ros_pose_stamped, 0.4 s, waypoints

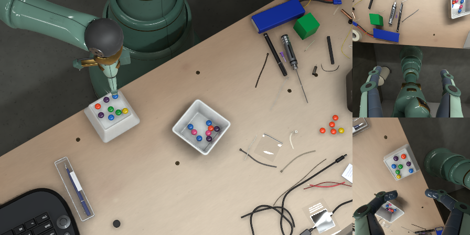R 367 -302 139, 0 0 -100, -93 38 0, 35, tips 0 -23 85, 0 23 85. L 342 16 269, 0 0 -100, 0 -100 0, 83, tips 0 50 96, 0 -49 97. Camera 778 -457 1112, -26 21 -94, 54 84 4
right_pose: {position: {x: 0.3666, y: -0.3021, z: 0.1389}, orientation: {x: -0.559, y: 0.829, z: -0.001, w: 0.001}}
right_gripper: {position: 0.0354}
right_thumb: {thumb_x: 0.0000, thumb_y: -0.0235, thumb_z: 0.0846}
right_index: {index_x: 0.0000, index_y: 0.0229, index_z: 0.0846}
left_pose: {position: {x: 0.3421, y: 0.0165, z: 0.2693}, orientation: {x: -1.000, y: 0.000, z: 0.001, w: 0.001}}
left_gripper: {position: 0.0832}
left_thumb: {thumb_x: 0.0000, thumb_y: 0.0497, thumb_z: 0.0964}
left_index: {index_x: 0.0000, index_y: -0.0493, index_z: 0.0967}

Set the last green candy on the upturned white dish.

finished: true
